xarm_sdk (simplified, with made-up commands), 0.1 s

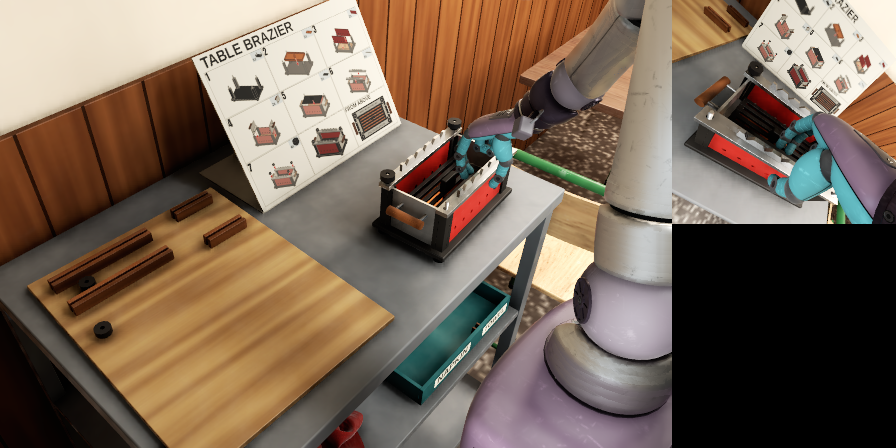R 402 -247 115, 0 0 -100, 100 10 0, 35, tips 15 22 124, 24 72 126, 6 72 126, -10 40 67, -22 39 60. Base. Camera -28 526 738, 54 -53 -65, -71 -71 0
arm.set_servo_cartesian([402.2, -246.9, 114.7, 179.9, 0.0, 95.6])
arm.set_gripper_position(310)
arm.move_thumb(15.3, 21.8, 124.3)
arm.move_index(23.9, 71.7, 125.5)
arm.move_middle(6.4, 71.7, 125.5)
arm.move_ring(-9.7, 40.4, 66.6)
arm.move_little(-21.6, 38.9, 59.9)
base.move(0.0, 0.0, 0.0)

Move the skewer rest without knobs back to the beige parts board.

arm.set_servo_cartesian([402.3, -246.8, 114.6, 179.9, 0.0, 95.7])
arm.set_gripper_position(223)
arm.move_thumb(15.3, 26.8, 124.3)
arm.move_index(23.9, 65.7, 125.5)
arm.move_middle(6.4, 65.7, 125.5)
arm.move_ring(-9.7, 40.4, 66.7)
arm.move_little(-21.4, 38.7, 60.2)
